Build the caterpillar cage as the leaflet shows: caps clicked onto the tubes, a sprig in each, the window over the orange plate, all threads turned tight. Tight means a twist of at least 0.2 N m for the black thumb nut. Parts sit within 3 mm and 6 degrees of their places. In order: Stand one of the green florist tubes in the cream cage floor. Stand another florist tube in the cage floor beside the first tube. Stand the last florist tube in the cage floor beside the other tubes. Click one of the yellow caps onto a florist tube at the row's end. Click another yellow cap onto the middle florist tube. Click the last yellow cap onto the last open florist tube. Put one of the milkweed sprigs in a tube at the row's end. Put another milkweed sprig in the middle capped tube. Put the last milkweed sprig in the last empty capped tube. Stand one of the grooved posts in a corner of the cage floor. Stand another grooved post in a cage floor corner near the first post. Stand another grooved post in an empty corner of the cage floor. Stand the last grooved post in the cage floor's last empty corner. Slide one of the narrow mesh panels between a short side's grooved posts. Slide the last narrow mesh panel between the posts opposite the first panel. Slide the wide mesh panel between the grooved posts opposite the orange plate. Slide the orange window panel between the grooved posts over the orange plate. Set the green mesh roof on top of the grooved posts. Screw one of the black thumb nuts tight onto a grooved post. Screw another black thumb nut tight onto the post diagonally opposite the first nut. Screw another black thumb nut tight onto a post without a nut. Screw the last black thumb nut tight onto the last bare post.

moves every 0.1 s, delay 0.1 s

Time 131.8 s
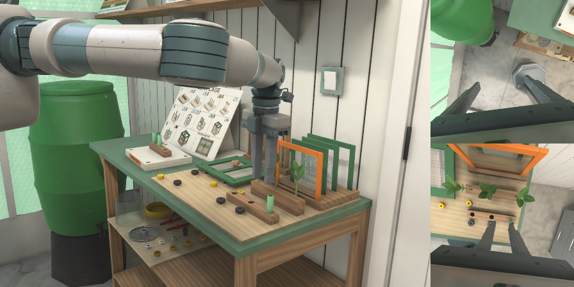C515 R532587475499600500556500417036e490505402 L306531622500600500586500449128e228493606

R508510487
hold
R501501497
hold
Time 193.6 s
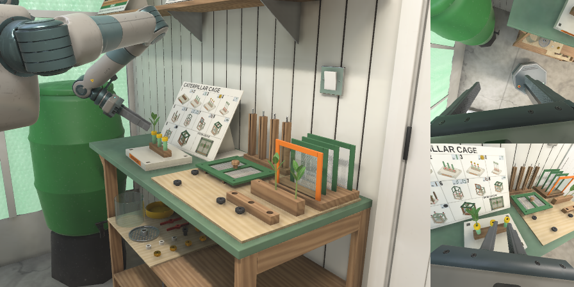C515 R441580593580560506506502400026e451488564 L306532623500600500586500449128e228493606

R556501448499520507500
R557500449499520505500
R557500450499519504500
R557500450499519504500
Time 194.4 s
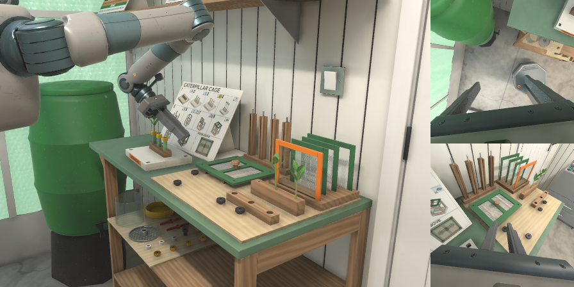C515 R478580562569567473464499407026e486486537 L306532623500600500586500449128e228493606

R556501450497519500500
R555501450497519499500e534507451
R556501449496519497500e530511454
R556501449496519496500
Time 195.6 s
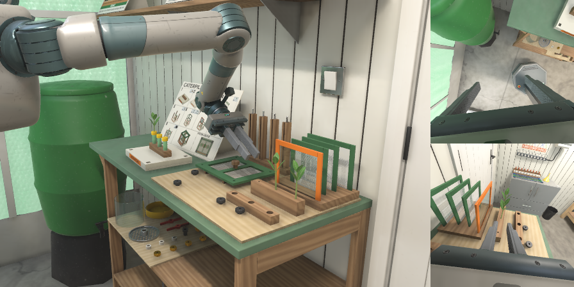C515 R531584515550550429419498442026e508493500 L306532623500600500586500449128e228493606

R523510472
R517509478499501498500e505512485
R510506485
R505503492
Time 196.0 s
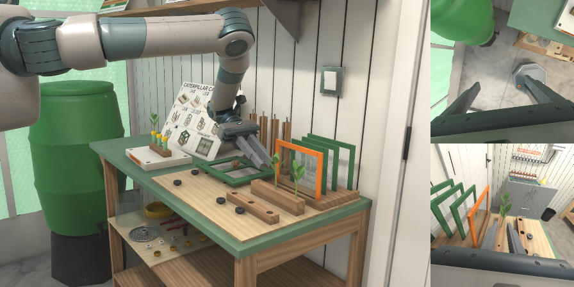C515 R537587507549547427417500444026e510497495 L306532623500600500586500449128e228493606

hold
hold
hold
hold
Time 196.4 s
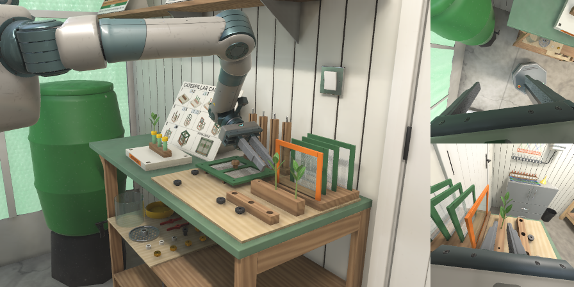C515 R538587507550547427417500444026e510497494 L306532623500600500586500449128e228493606

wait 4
R502503495
R506507490
R509511484e503511489
R511512481e505516482 Le502501502
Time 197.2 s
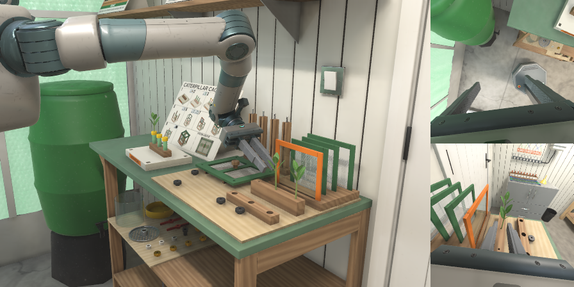C515 R539589505550547427417500444026e510498493 L306532623500600500586500449128e228493606

R511511481e505516481
R509509483
R506506489
R503503494
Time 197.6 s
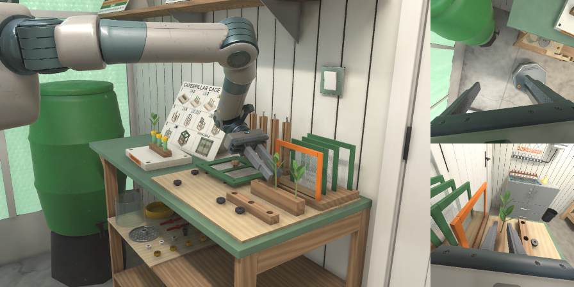C515 R543593500549547427417500444026e511502487 L306531622500600500586500449128e228492606

R501500498500500500500
R500499499500500500474
hold
hold
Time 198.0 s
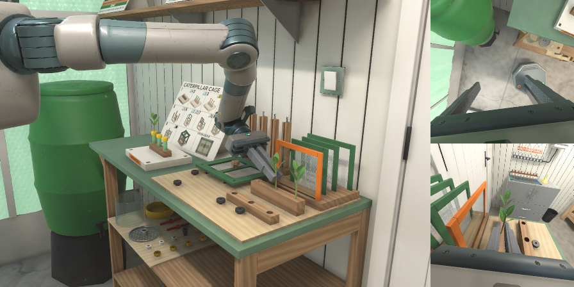C515 R543593499549547427417500444002e512502487 L306532623500600500586500449128e228492606

hold
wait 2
R499492500
R499484500
R499478499
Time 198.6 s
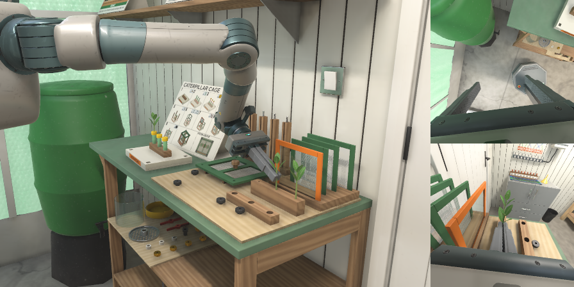C515 R543592499550547427417500444002e512501486 L306532623500600500586500449128e228492606

R499475499
R499474499
R499474500
R496472503500499501500
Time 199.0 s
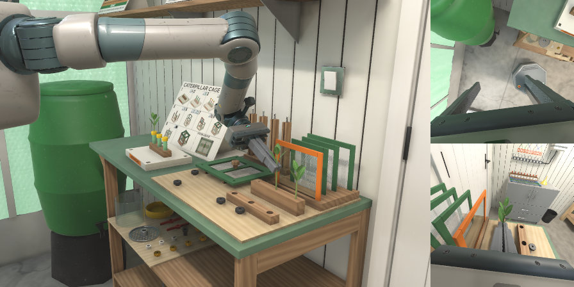C515 R543584499550547427417500444002e512497483 L306532623500600500586500449128e228492606

R491471508501498502500
R481474519503494503500
R471480531504491505500
R461487543505487507500
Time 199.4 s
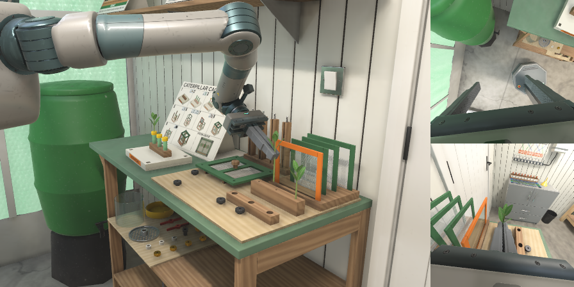C515 R539576503551550430420499441002e512492481 L306532623500600500586500449128e228492606

R454492551505484508500e494488530
R449495555506482507500e492487536
R448496557506481507500
R448495557506481506500
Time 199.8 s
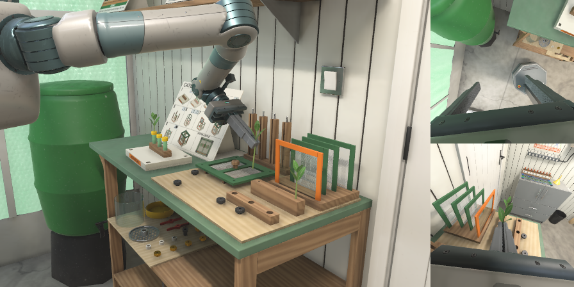C515 R525573519559558443432497427002e510488492 L306532623500600500586500449128e228492606

R448494557505481505500
R448493557504481504500
R448493557504480503500
R448493558503480502500e477492553
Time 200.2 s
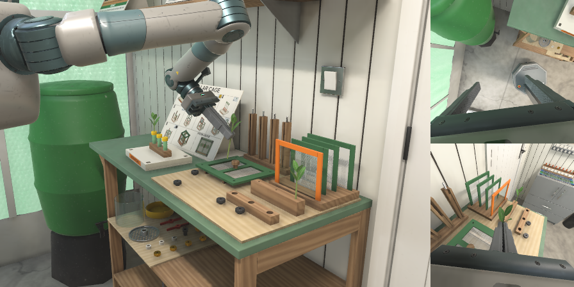C515 R508571538566564460449498414002e505486506 L306532623500600500586500449128e228492606

R448493557503480501500e473492555
R448493558503480500500e466485559
R448493558503480499500e460482560
R448493558502480498500e456483559
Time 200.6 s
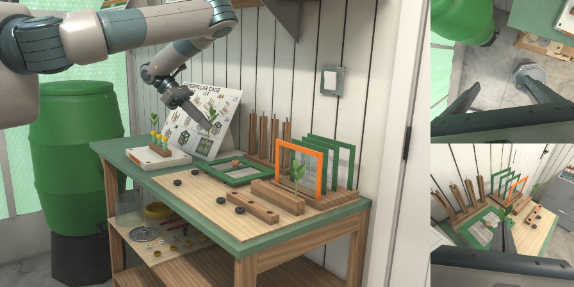C515 R491569557572565477470501405002e495482525 L306532623500600500586500449128e228492606

R448494557501480497500e456490555
R448493557501480496500e454495552
R448493557501480496500e454498548
R448493557501480495500e451499546
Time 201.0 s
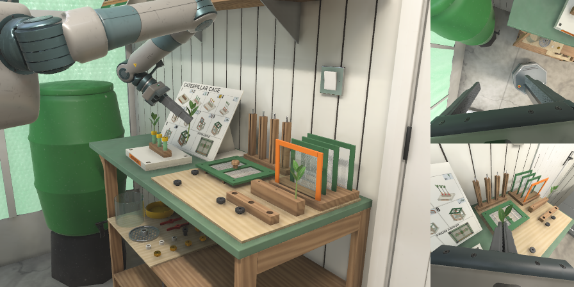C515 R474567576578562495492503400002e480479542 L306532623500600500586500449128e228492606

R449492556500480494500e443491545
R450492554500481493500e437486543
R453491551500483492500e439488538
R460495542500486493500e451495529
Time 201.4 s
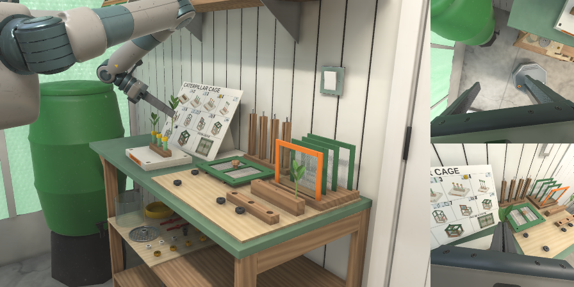C515 R458565595581557512513502401002e461475556 L306532623500600500586500449128e228492606

R469499533500489495500
R479507522500492496500
R487512514500494497500
R493511507
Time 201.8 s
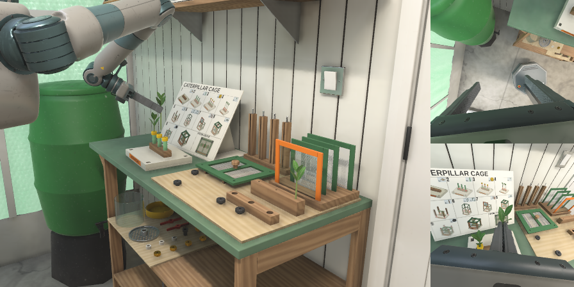C515 R447566606583552521525500403002e450477562 L306532623500600500586500449128e228492606

R496506503
hold
hold
hold
